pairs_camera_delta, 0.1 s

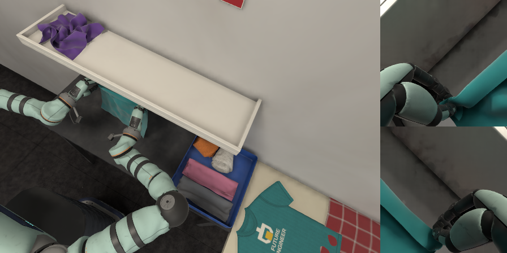R -186 -74 823, 21 -45 87, 28 -82 -50, 0, tips 14 39 102, 17 46 104, 4 46 104. L -385 -175 848, 42 -35 84, -41 75 52, 0, tips 13 -37 103, 18 -48 105, 4 -46 104. Base. Camera 1776, 12 -45 -89

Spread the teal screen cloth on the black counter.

R: position x=+18 y=-30 z=+19 rotation rx=+3.9 ry=+1.4 rz=-0.2 thumb thumb_x=+1 thumb_y=+8 thumb_z=-4 index index_x=+0 index_y=-8 index_z=-3 middle middle_x=+0 middle_y=-3 middle_z=-2 | L: position x=+18 y=-30 z=+20 rotation rx=+3.4 ry=+2.7 rz=-0.9 thumb thumb_x=+1 thumb_y=-10 thumb_z=-4 index index_x=-1 index_y=+10 index_z=-4 middle middle_x=+0 middle_y=+3 middle_z=-1 | base forward=+0 left=+0 turn_left=+0.0
